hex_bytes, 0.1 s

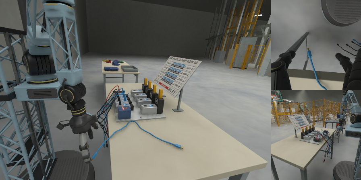R -201 464 487, 18 98 -1, -23 5 97, 131, tips 0 -79 176, 30 125 157, 0 75 179, -30 125 157. Base. Camera 1309, 2 32 95, 100 -5 0

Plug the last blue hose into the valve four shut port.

7F37F481883E81E80F3D48008188068008008008007D4806800800800800800800
